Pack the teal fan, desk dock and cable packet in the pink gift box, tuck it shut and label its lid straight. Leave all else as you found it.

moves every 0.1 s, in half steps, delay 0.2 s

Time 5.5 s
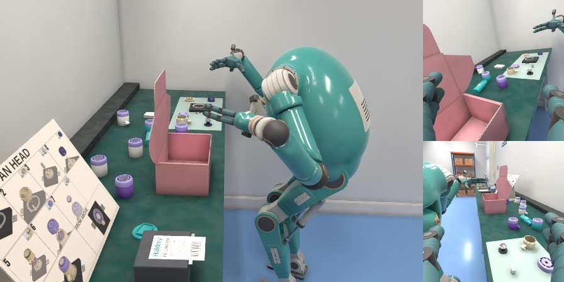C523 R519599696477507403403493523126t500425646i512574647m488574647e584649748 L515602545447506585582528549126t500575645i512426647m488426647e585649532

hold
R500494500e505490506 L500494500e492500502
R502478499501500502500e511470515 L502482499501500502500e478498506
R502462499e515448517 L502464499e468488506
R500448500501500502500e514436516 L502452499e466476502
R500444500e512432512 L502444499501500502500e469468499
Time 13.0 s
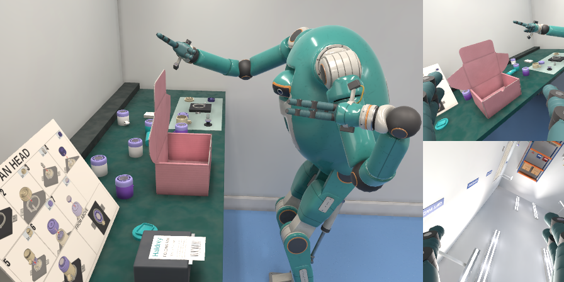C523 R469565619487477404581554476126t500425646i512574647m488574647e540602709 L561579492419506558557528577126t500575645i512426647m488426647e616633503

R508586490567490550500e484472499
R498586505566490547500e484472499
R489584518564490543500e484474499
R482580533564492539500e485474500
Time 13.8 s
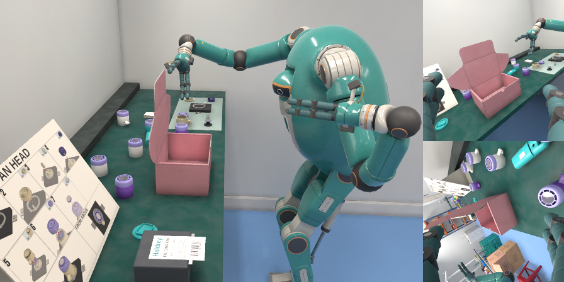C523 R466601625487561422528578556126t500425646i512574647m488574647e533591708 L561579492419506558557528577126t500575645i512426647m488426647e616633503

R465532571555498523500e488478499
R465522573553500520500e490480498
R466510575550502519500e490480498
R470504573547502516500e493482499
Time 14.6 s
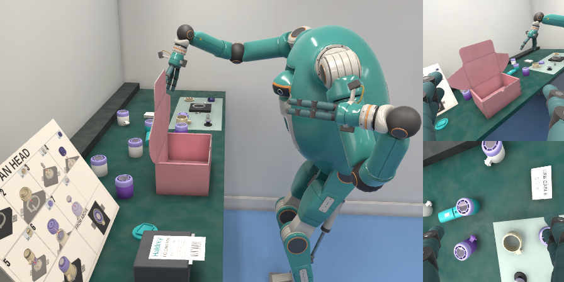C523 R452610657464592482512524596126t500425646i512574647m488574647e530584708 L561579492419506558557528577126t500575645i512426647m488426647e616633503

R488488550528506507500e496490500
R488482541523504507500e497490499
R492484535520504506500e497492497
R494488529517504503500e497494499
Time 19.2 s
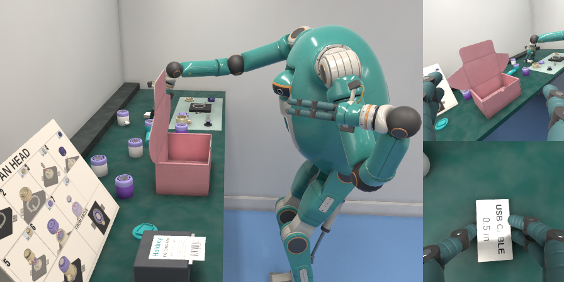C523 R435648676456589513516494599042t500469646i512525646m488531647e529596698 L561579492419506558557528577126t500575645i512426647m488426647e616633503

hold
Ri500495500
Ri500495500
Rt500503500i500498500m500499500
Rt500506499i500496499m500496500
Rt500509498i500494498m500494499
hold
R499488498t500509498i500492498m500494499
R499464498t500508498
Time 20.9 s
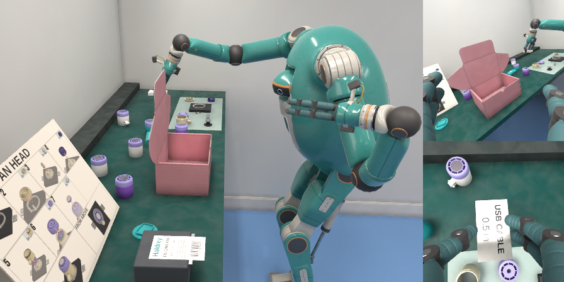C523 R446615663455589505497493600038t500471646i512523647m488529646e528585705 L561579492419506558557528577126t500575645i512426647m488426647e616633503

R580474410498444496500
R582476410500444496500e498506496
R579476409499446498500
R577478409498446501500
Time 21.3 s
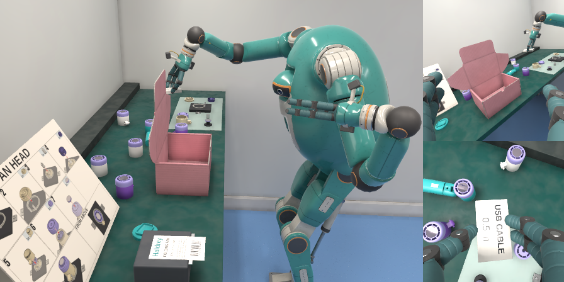C523 R464608644458590487458493590038t500471645i512523647m488529646e529585706 L561579492419506558557528577126t500575645i512426647m488426647e616633503

R566478423496452502500
R552484441496464502500
R532490463498478501500t500507499
R513496485t500505499i500493498m500496499
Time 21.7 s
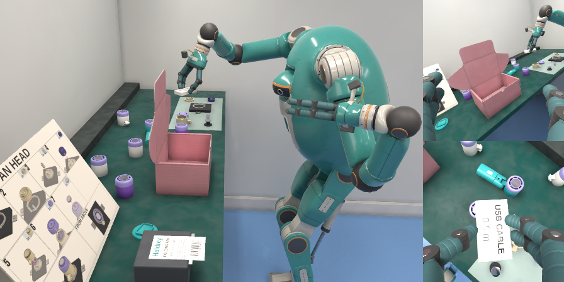C523 R478604627464589473430493571038t500471645i512523647m488529646e528585704 L561579492419506558557528577126t500575645i512426647m488426647e616633503

hold
R500500500t500506499
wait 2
B499504500
B498508500
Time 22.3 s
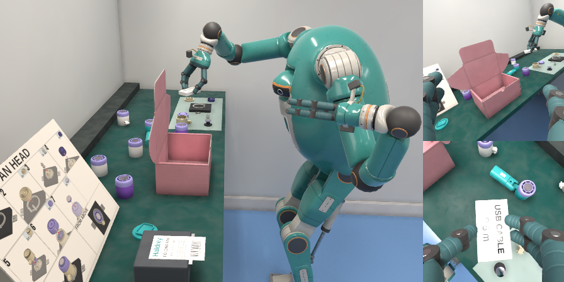C523 R480603625465589471427493568038t500471646i512523647m488529646e527585703 L561579492419506558557528577126t500575645i512426647m488426647e616633503

B497513499
B495517499
B494521500
B494524500
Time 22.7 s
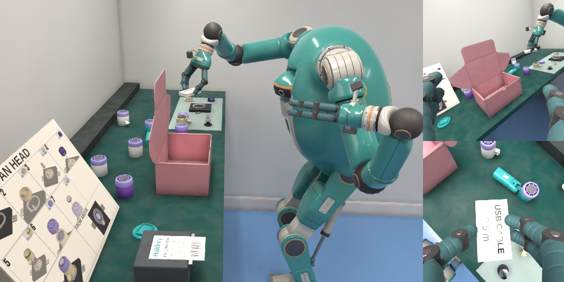C523 R481603620465589471428493569038t500471646i512523647m488529646e529585698 L562579487419506558557528577126t500575645i512426647m488426647e617633498

B493528499
B492530499
B491533499
B491535500
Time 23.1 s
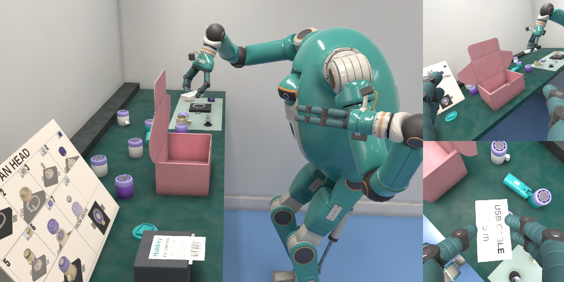C523 R484603609465589471428493569038t500471646i512523647m488529646e532585687 L564579475419506558557528577126t500575645i512426647m488426647e620633486

B491536500
B490537499
B490538499
B490538499
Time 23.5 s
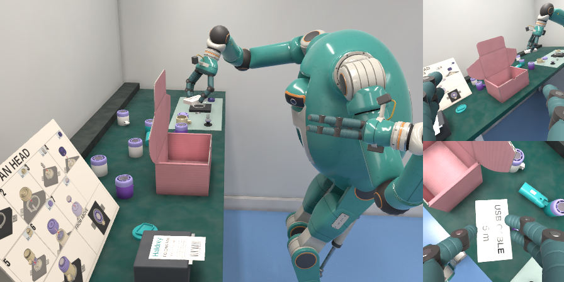C523 R487603593465589471428493569038t500471646i512523647m488529646e535585671 L568579459419506558558528577126t500575645i512426647m488426647e623633471

B490538499
B491537499
B491535499
B491533499
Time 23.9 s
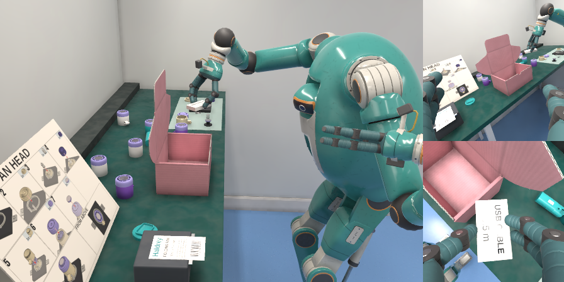C523 R491603577465589472428493569038t500471646i512523647m488529646e539585655 L571579443419506559558528577126t500575645i512426647m488426647e626633454

B492530500
B493528500
B494525499
B494521499
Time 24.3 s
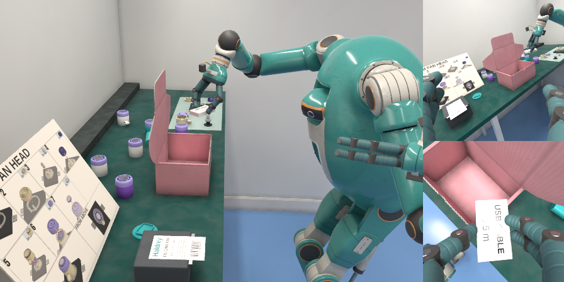C523 R495603563464589472428493569038t500471646i512523647m488529646e543585641 L574579429419506559558528577126t500575645i512426647m488426647e629633441

B495517500
B497513500
B498509500
B499505500
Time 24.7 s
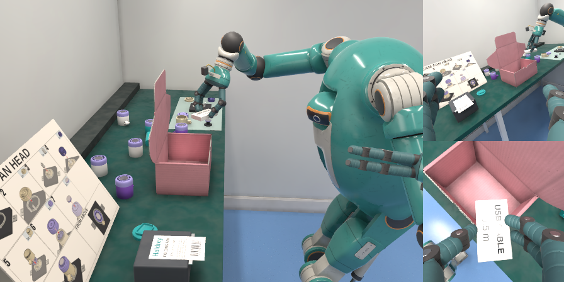C523 R497603556464589472428493569038t500471646i512523647m488529646e544585633 L576579421419506559558528576126t500575645i512426647m488426647e631633433

hold
hold
hold
hold
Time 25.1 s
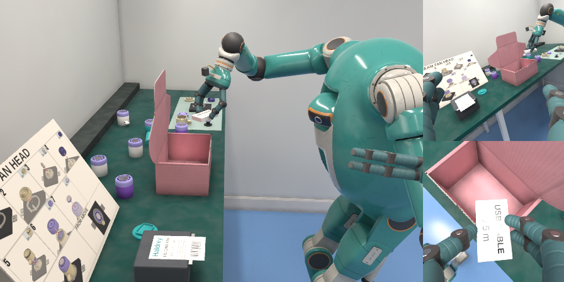C523 R497603555464589472428493569038t500471646i512523647m488529646e545585632 L576579420419506559558528576126t500575645i512426647m488426647e631633431

hold
R477510484
R451520465
R428532449
R419544445
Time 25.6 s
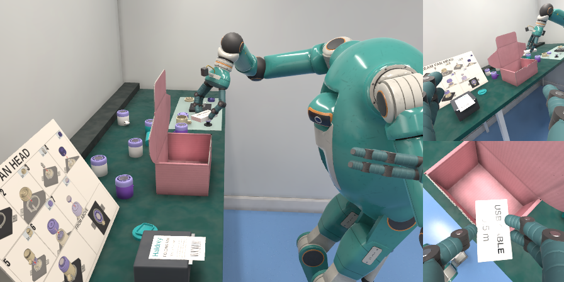C523 R493604552465589472428493569038t500471646i512523647m488529646e543585628 L576579420419506559558528576126t500575645i512426647m488426647e631633431

R439574458t500508498i500492497
R467600476i500491497m500495499
R488616492e520562491
R497614499
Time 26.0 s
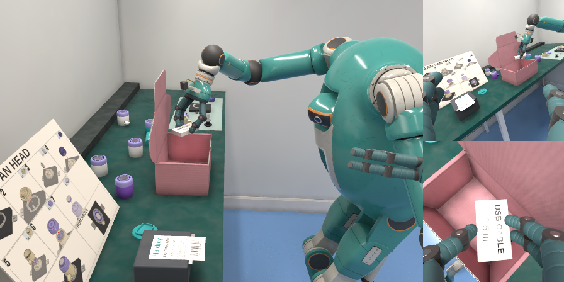C523 R479617542465589472428494569038t500471646i512522647m488529646e540590618 L576579420419506559558528576126t500575645i512426647m488426647e631633431

R503602501t500507498i500492497m500496499
R503580501t500506499i500493498m500497500
R502556499
R500536500
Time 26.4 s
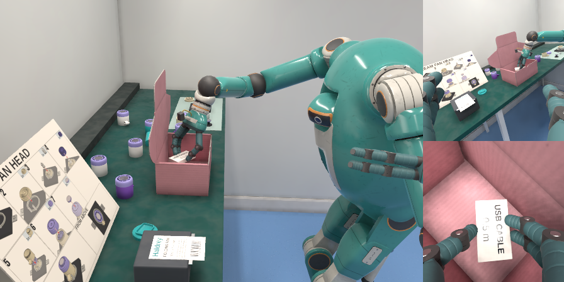C523 R478640542465589472428493569038t500471645i512523647m488529646e544601617 L576579420419506559558528576126t500575645i512426647m488426647e631633431

R500518500
hold
hold
hold
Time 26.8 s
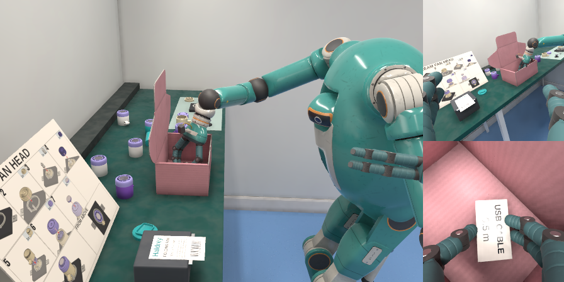C523 R478647542464589472428493569038t500471646i512523647m488529647e545603617 L576579420419506559558528576126t500575645i512426647m488426647e631633431

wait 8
R500500500t500503499i500496499m500498499 L474510510504494485500t500492500i500509500m500509500e530492504
R500498500t500501500i500499500m500499500 L446520521510486469500t500488500i500512500m500512500e546488503
Rt500498500i500502500m500502500 L421530530515480456500t500489500i500511500m500511500
R500496500t500497500i500503500m500503500 L406534535518476448500t500491499i500511499m500511499
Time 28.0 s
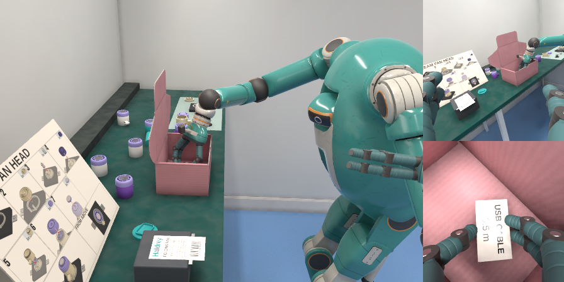C523 R478646542464589472428493569038t500470646i512523647m488529647e545602617 L572581422418511557558522579123t500571646i512431647m488431647e636632432

R498494501t500496500i500505500m500504500 L400536535521476444500t500493500i500511500m500511500
R497490499t500494500i500511500m500506500 L396536537521474444500t500494500i500511500m500511500
R499476498t500497500m500503500 L396536537519472445500t500494500i500512500m500512500
R500456500 L394536538519468445500t500493500i500512497m500512497
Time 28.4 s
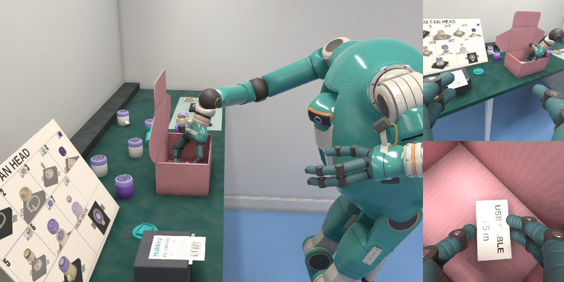C523 R478646542464589472428493569045t500467646i512526647m488532647e545602617 L552589429420536547547489588097t500559646i512445647m488445647e635626423

R498428501 L392538539517464446500t500493500i500512493m500512493e410440425
R498406501e481462502 L390538538515460451500t500492500i500513487m500513487e388440435
R501384506e480452505 L388538538512454455500t500491498i500511487m500511487e375436448
R507386521 L388540538509448456500t500491494i500503493m500503493e362432462
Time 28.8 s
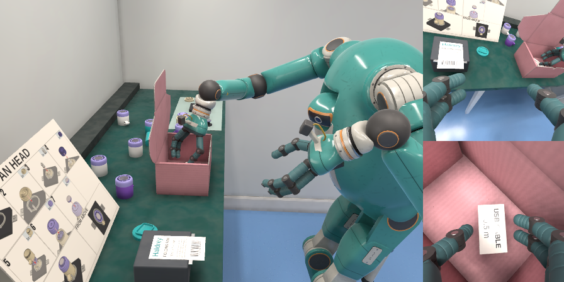C523 R478633542464589472428493569053t500464646i512534647m488534647e542595618 L530598437431562536516464592074t500552646i512460642m488460642e618613407

R519400555 L391534537507444462500t500491491i500503495m500503495e354434484
R534436592 L393538536503442463500t500490488e348448510
R541460613 L393536536501442464500t500489492i500501499m500501499e344462539
R544470619 L391534537501444464500t500491499i500506498m500506498e347460555
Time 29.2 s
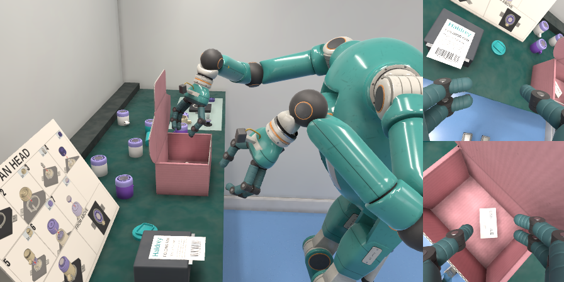C523 R481612550464589472428493569053t500464646i512535647m488534647e543587627 L506608444444581517470461587054t500540639i512468632m488468632e587600403

R545480618499500498500 L391540537503444463500t500501500i500501500m500501500e360444560
R542480611 L392540534502444466500t500501496i500499500m500499500e372434570
R532480584 L403534529501450469500t500500497i500499500m500499500e391444579
R523490560 L414536529502456471500t500494498i500504499m500504499e403454586
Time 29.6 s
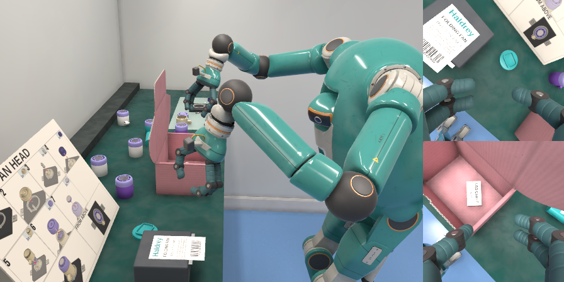C523 R491605576464589471428493569053t500464646i512535647m488534647e556584648 L484618453467594498429476566043t500532634i512472630m488472630e556589416

R512496536 L425540524502462475500t500501500i500499500m500499500e420458585
R505496515 L434542519502468479500t500500498e438468586
L445546514501472484500
R500502500 L467556509500484491500
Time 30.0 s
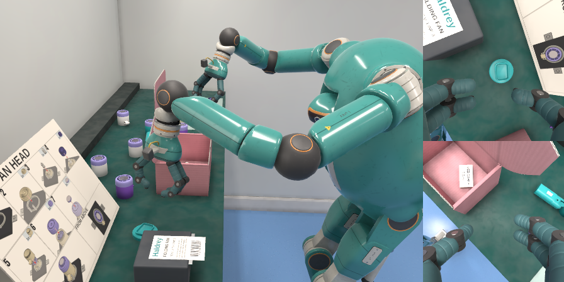C523 R495603587464589471428493569053t500464646i512535647m488534647e563582654 L467626458490599491409494541042t500530631i512472630m488472630e538580435

L485556500501494497500
L497538497
hold
hold
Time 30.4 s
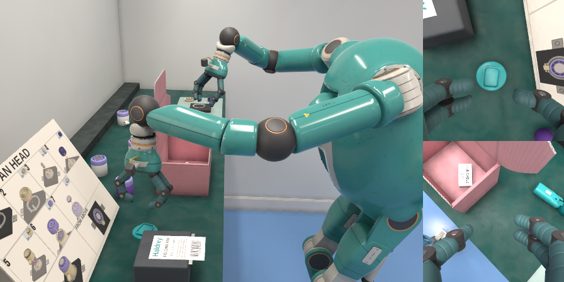C523 R495603588464589471428493569053t500464646i512535647m488534647e563582654 L461637459497599490405500531044t500531629i512469630m488469630e534582443

L500500500
hold
hold
L503522503500504500500
L508546507500510500500
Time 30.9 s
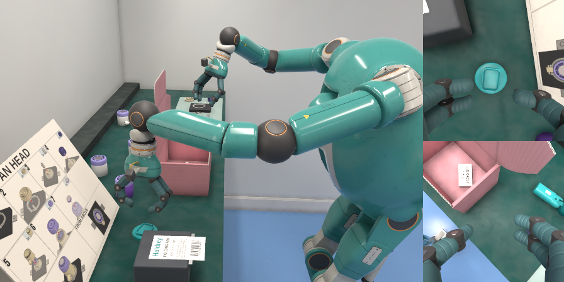C523 R495603588464589472428493569053t500464646i512535647m488534647e563582654 L461637459497599490405500531045t500531629i512469630m488469630e534582443

L508558507499510498500
L504554505500508500500
L503544501
L502532499
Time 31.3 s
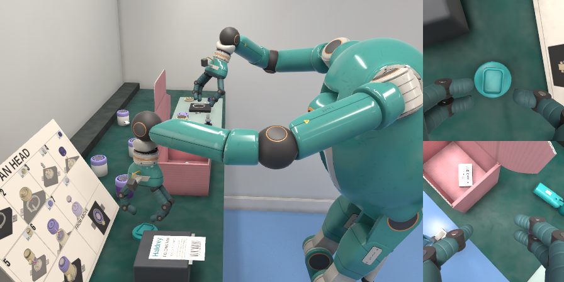C523 R495603588464589472428493569053t500464646i512535647m488534647e563582654 L462647460497599490407500536045t500531629i512469630m488469630e536587443

L499524498
L499522498
L497512499
L499504498
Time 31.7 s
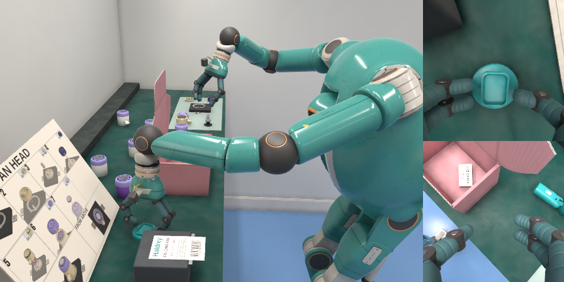C523 R495603588464589472428493569053t500464646i512535647m488534647e563582654 L463654460496600491407500537045t500531629i512469630m488469630e536589444

Lm500500501
hold
L499502498498500501500
Lt500494500i500505500m500504501
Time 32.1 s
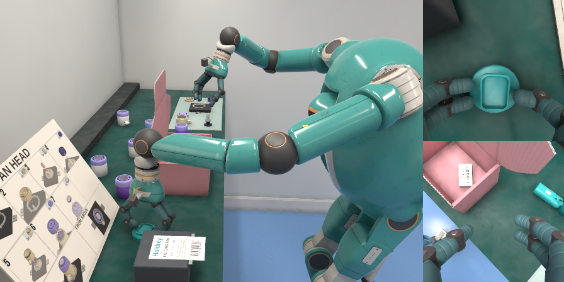C523 R495603588464589472428493569053t500464646i512535647m488534647e563582654 L462654460496600491407500537044t500531629i512469630m488469630e536589445

hold
L500502500500500500500m500504501
Lt500502500i500505500m500504501
Li500505500m500504501
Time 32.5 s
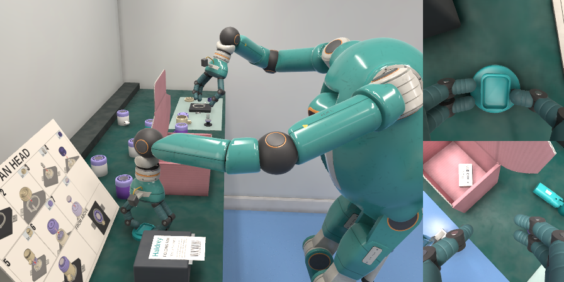C523 R495603588464589471428493569053t500464646i512535647m488534647e563582654 L463654460496599490407500537037t500527629i512474630m488472630e536589445

L499502498m500504501
Li500505500m500504501
Li500505500m500504501
Lm500504501
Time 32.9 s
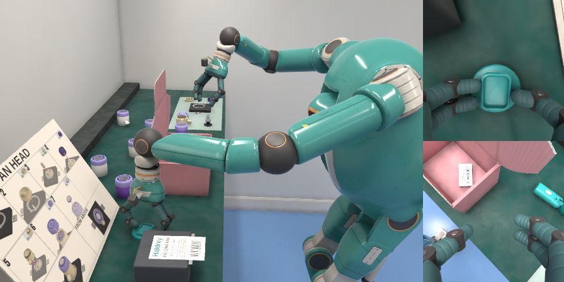C523 R495603588464589471428493569053t500464646i512535647m488534647e563582654 L463654460496599490407500538035t500529629i512479630m488475630e536589445

L498502501i500499500m500504501
Lm500504501
Lm500504501
Lm500501501
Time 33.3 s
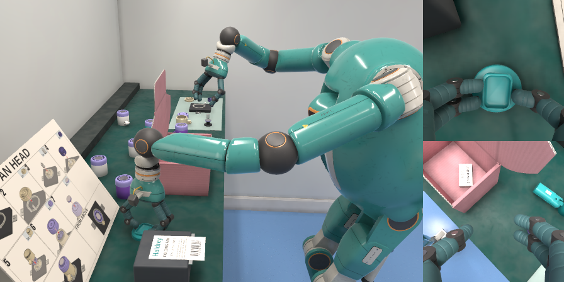C523 R495603588464589471428493569053t500464646i512535647m488534647e563582654 L463654460496599490407500538033t500529629i512480631m488479630e536589445

Lt500495499i500502499
Lt500493499i500504499m500502500
Lt500492498i500505498m500503499
Lt500496499i500503499m500502499
L499502498
hold
Lm500503499
hold
L500500500
L500496500
L500492500
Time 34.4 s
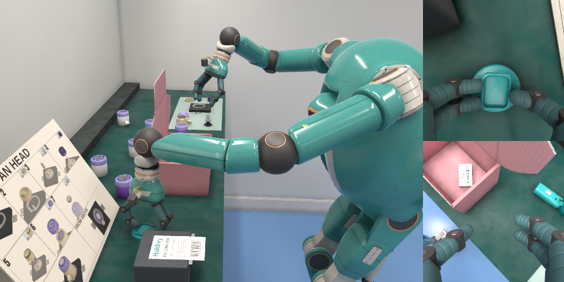C523 R495603588464589472428493569053t500464646i512535647m488534647e563582654 L462654460496599490407500538030t500526629i512480630m488479630e536589445

L500486500
L501470502t500495499i500504500m500504499
L503444505
L508416512t500494498i500505499m500505499
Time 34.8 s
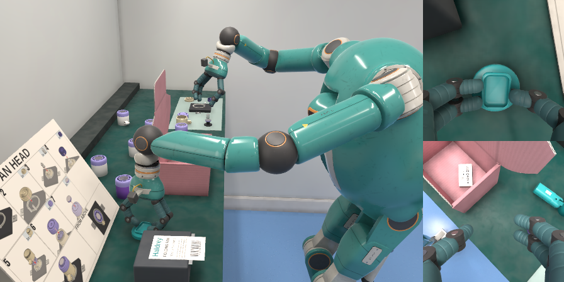C523 R495603588464589472428493569053t500464646i512535647m488534647e563582654 L462651460496599490407500537029t500526630i512481630m488480630e536588444

L517392518502504499500t500493497i500506497m500506498
L534390522502512499500
L565410516499530498500
L587438517499548498500e537464423
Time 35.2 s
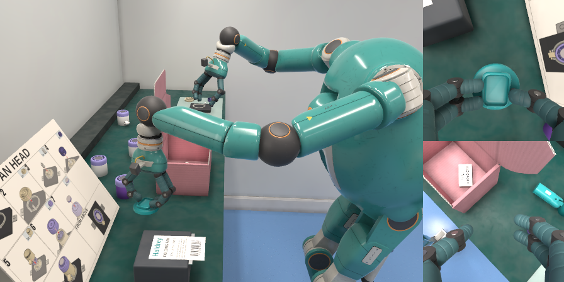C523 R495603588464589471428493569053t500464646i512535647m488534647e563582654 L466629464495599491409500541028t500526630i512481631m488481630e536580438

L589466530500558496500e535464433
L574484552502564495500
L552496580500566496500
L530494598499566498500e479486527
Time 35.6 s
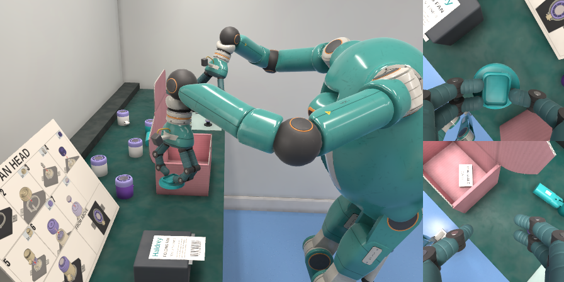C523 R495603587464589471428493569053t500464646i512535647m488534647e563582654 L484620470493600493433500574028t500526630i512481631m488481630e543574425

L518494615499566498500e466480546
L510494621500566500500
L507498625500566500500
L504494624500564500500
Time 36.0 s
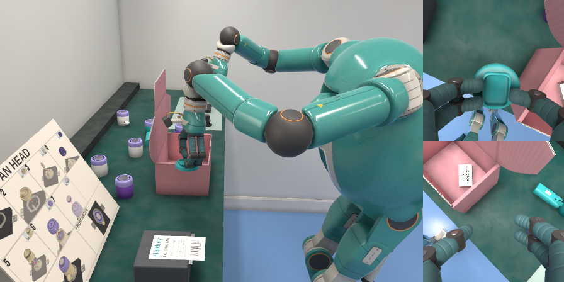C523 R495603588464589472428493569053t500464646i512535647m488534647e563582654 L489618494491600497476501597028t500526630i512481631m488481630e537572435

L504494624500564500500
L506494614500560500500
L504494591501546502500
L503496560501532502500
